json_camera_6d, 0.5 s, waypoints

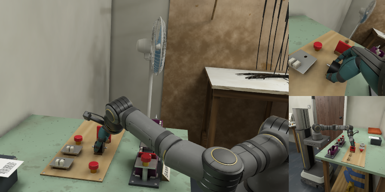R -148 162 985, -44 85 31, 11 -29 95, 24, tips 13 14 105, 13 64 105, 5 36 62. Base. Camera 485, 6 -95 -30
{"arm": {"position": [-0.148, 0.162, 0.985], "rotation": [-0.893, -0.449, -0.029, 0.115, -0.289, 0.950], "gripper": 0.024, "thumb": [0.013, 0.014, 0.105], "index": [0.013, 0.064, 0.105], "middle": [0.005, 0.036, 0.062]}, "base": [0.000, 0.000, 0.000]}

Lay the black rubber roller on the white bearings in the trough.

{"arm": {"position": [-0.148, 0.159, 0.983], "rotation": [-0.893, -0.449, -0.029, 0.115, -0.289, 0.950], "gripper": 0.005, "thumb": [0.014, 0.033, 0.101], "index": [0.015, 0.046, 0.102], "middle": [0.005, 0.036, 0.058]}, "base": [0.000, 0.000, 0.000]}
